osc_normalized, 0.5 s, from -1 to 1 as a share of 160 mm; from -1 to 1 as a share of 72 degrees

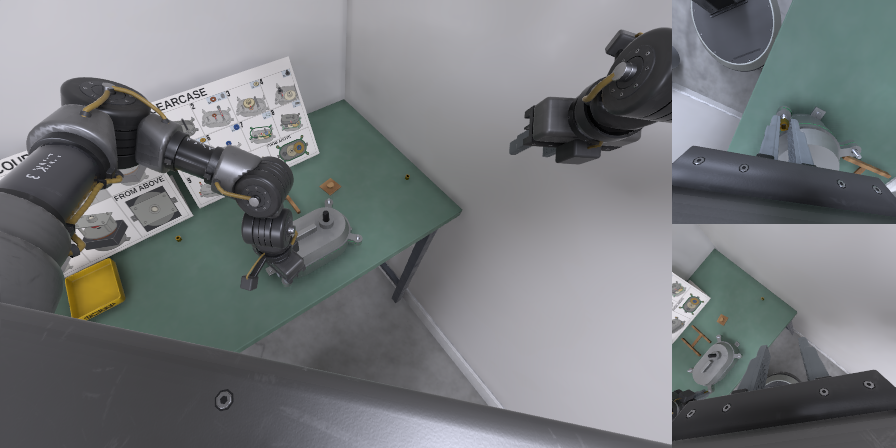R 531 -221 415, 50 5 -86, 10 -100 0, 41. L 380 184 91, 0 0 -100, 51 86 0, 12. Base. Head 11 57. Camera 119 13 755, 53 10 -84, 19 -98 0

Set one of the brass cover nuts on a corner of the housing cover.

[0.000, 0.000, 0.000, 0.000, 0.000, 0.000, 0.26, 0.000, -0.004, -0.060, 0.000, 0.000, 0.000, 1.00, 0.000, 0.000, 0.000, 0.000, 0.000]
